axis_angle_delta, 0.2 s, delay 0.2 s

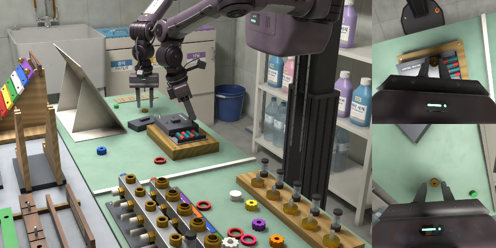R 444 -316 32, 0 0 -100, 92 -38 0, 37. L 399 22 96, -33 10 -94, 30 95 0, 23. Base. Camera 981 1291 613, -38 -85 -37, -91 40 0

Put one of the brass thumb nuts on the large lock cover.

right position: 0.1 0.0 -1.4
left position: 0.0 0.0 -1.0; gripper: 1.7
